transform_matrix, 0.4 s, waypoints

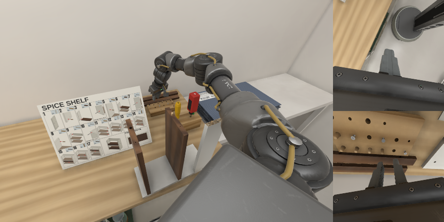R 685 -516 84, 34 -1 -94, 4 100 0, 22. L 385 320 360, -4 -34 -94, -99 15 -1, 0. Base. Head -44 42. Camera 111 -58 624, 54 -52 -67, -69 -72 0
right matrix: -0.941 0.038 0.337 0.685 0.036 0.999 -0.014 -0.516 -0.338 -0.001 -0.941 0.084; gripper: 0.022
left matrix: -0.142 -0.989 -0.043 0.385 -0.930 0.148 -0.336 0.320 0.339 -0.008 -0.941 0.360; gripper: 0.000
base: 0.000 0.000 0.000
head: -0.767 0.731

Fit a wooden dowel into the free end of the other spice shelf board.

right matrix: -0.938 0.035 0.346 0.686 0.032 0.999 -0.014 -0.511 -0.346 -0.002 -0.938 0.072
left matrix: -0.136 -0.990 -0.043 0.383 -0.931 0.143 -0.336 0.320 0.339 -0.006 -0.941 0.360
base: 0.000 0.000 0.001
head: -0.765 0.731
